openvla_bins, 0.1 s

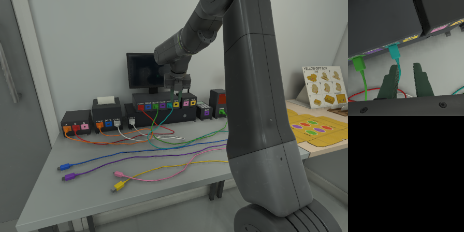R 7 -78 823, -7 73 68, 99 -1 11, 22. Base. Camera 1195, 3 -92 -39

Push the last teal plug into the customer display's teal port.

138 129 128 128 141 134 66 128 128 128
